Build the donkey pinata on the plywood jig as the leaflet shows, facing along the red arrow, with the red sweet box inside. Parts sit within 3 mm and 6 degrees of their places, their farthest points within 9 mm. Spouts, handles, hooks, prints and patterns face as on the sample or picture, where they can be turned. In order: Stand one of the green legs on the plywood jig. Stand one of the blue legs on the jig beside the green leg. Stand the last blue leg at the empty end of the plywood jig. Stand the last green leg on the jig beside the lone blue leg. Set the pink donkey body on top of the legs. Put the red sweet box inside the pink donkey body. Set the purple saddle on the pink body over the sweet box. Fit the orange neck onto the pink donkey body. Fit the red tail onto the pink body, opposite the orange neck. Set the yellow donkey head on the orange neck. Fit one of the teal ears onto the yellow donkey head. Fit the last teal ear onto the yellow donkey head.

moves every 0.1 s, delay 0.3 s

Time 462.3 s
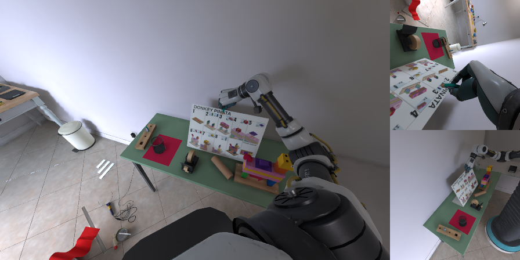C546 R537606390497586551400500493000t515535624i517553625m506545563r490543556l478542551e590592302 E475546

B469503442
B473503450
B477503456
B481502465
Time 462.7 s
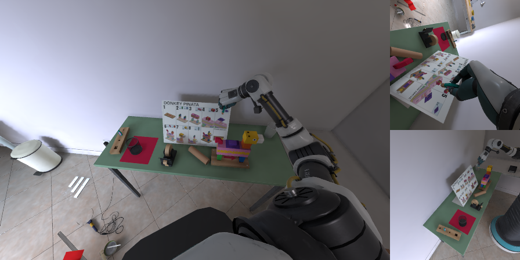C546 R537606390497586551400500493000t516535624i517553625m506545563r490543556l478542551e592592300 E475546

B486501474
B491500484
B497500493
hold
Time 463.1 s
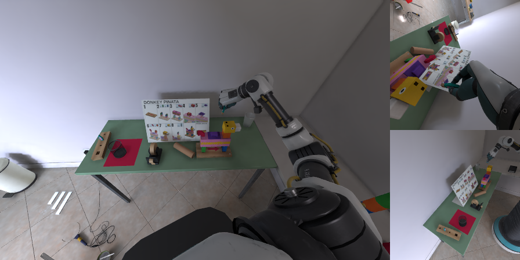C546 R537606391497586551400500493000t516535624i517553625m506545563r490543556l478542551e592592302 E475546

hold
hold
hold
hold
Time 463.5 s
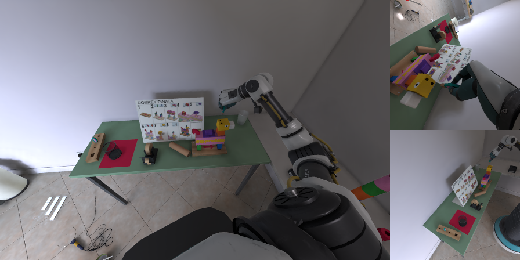C546 R538606391497586551400500493000t516535624i517553625m506545563r490543556l478542551e591592303 E475546

hold
hold
hold
R498508500501502500500
